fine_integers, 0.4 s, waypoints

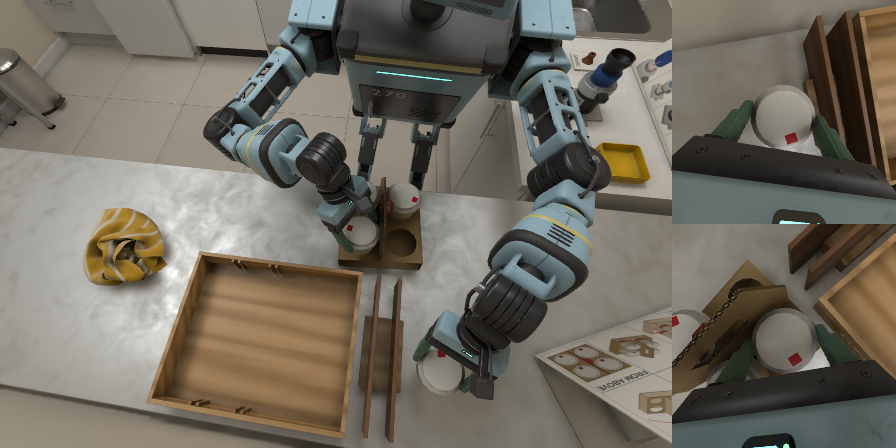R 518 -54 98, 20 41 -89, 91 -42 1, 83. L 758 141 98, 40 -16 -90, -35 -94 0, 83. Base. Camera 801 -25 726, -42 -12 -90, -21 98 -4
51757,-5427,9841,-23923,-15320,-5812,8349,75832,14113,9758,29364,-5359,6683,8348,0,0,0

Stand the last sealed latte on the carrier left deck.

51713,-5417,9654,-23922,-15321,-5777,9448,75822,14116,9760,29356,-5355,6688,7548,-5,-6,0
